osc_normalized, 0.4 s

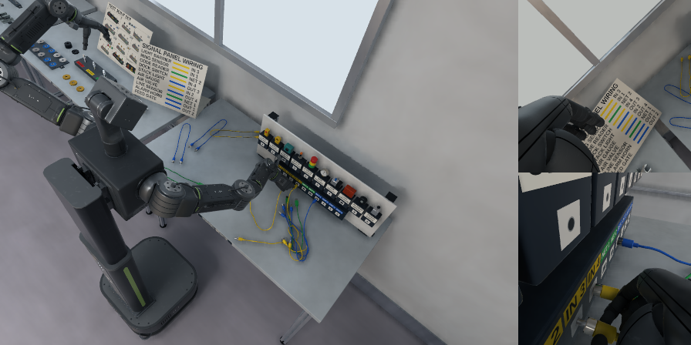R 687 -325 46, 56 3 -83, -4 -100 -5, 3, tips 14 26 90, 15 46 93, 6 38 53, -8 36 47, -18 35 42. L 288 446 587, 0 0 -100, -100 0 0, 81, tips 13 10 103, 18 -89 104, 3 -90 105, -11 -90 102, -24 -88 86. Base. Camera -246 -717 1390, 52 32 -79, 65 -75 13

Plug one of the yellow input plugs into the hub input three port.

[0.000, 0.020, 0.034, 0.000, 0.000, 0.000, 1.00, 0.000, 0.000, 0.000, 0.000, 0.000, 0.000, 0.000, 0.000, 0.000, 0.000, 0.000, 0.000, 0.000, 0.000, 0.000, 0.002, -0.002, 0.000, 0.000, 0.000, 0.000, -1.00, 0.000, 0.000, 0.000, 0.000, 0.000, 0.000, 0.000, 0.000, 0.000, 0.000, 0.000, 0.000, 0.000, 0.000, 0.000, 0.000, 0.000, 0.000]
